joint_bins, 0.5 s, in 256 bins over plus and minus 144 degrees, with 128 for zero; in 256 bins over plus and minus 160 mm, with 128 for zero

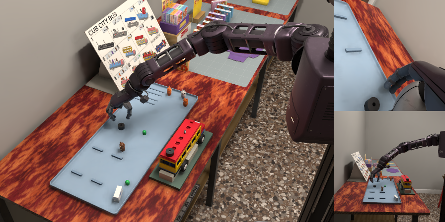R joints 71 39 -99 61 68 -30 29, 633 -239 59, 0 0 -100, 99 15 0, 37, tips 12 14 104, 20 64 105, 6 64 105, -8 34 55, -18 33 50. Torso joints 710. Base. Camera 370 767 987, 7 -75 -66, -100 -10 0

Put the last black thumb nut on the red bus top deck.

126 126 128 124 130 130 125 118 128 128 128 128 128 128 128 128 128 128 128 128 128 128 128 128 128 128 128
